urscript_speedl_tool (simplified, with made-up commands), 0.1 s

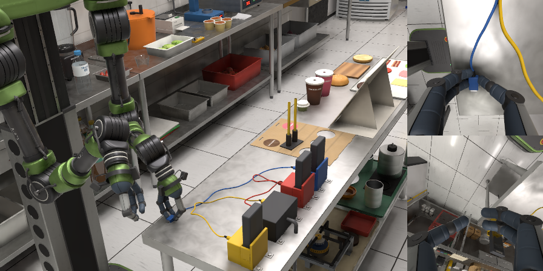R -220 744 982, 26 95 -18, 1 18 98, 20, tips 0 -19 129, 12 18 131, -12 18 131. L -164 948 1251, 0 100 0, 75 0 -67, 10, tips 0 12 144, 12 -13 146, -12 -17 146. Base. Camera 965, -3 47 88, 100 7 0

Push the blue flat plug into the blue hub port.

right: speedl(in_tool([0.000, 0.000, 0.000, 0.00, 0.00, 0.00]), a=5)
right: rq_move(214)
right: set_thumb([0.000, 0.000, 0.000])
right: set_index([0.000, 0.000, 0.000])
right: set_middle([0.000, 0.000, 0.000])
left: speedl(in_tool([0.016, 0.022, -0.114, -0.16, -0.05, -0.23]), a=5)
left: rq_move(255)
left: set_thumb([0.000, 0.000, 0.000])
left: set_index([0.000, 0.000, 0.000])
left: set_middle([0.000, 0.000, 0.000])
set_base([0.000, 0.000, 0.00])
